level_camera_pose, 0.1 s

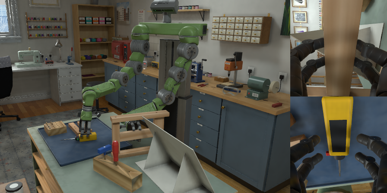R -376 687 1537, -16 99 -5, 33 0 -94, 59, tips 18 -38 147, 18 38 146, -18 38 147, -18 -38 146. L -38 625 1388, 29 -1 -96, -1 100 -1, 42, tips 17 31 144, 18 -27 144, -18 -27 144, -18 31 144. Base. Camera 747, 0 28 96, 100 -2 0
R406672634484599495533500406059t500500500i500500500m500500500r500500500 L491656597529499404499600499042t500500500i500500500m500500500r500500500 B500500500

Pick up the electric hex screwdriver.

R406676634484598495533500406060 L491657597529499404500600499028t501451474i503558457m503558456r503437456
